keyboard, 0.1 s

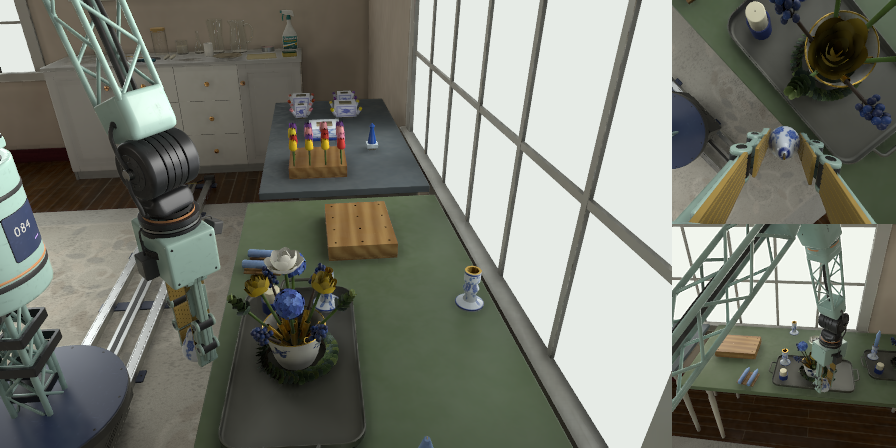R -259 592 666, 0 100 2, 68 2 -73, 50. Base. Camera 689, -1 48 88, 100 3 0

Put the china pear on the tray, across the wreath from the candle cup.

> d17 f4 s16 q4 x6
